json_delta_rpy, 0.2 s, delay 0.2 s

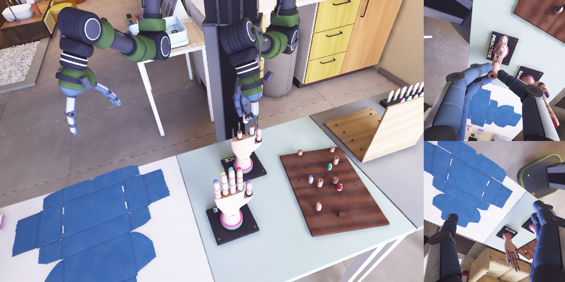R 565 -269 353, 0 0 -100, -94 35 0, 126, tips 0 -75 146, 12 74 147, -12 74 147. L 410 138 271, -11 -11 -99, 74 65 -15, 6, tips 0 12 145, 12 -12 146, -12 -10 146. Base. Camera 1031 237 792, -67 -24 -71, -24 97 -10

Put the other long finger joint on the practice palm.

{"left": {"position": {"x": -0.5, "y": 0.1, "z": -14.0}, "grip": 0.00}}
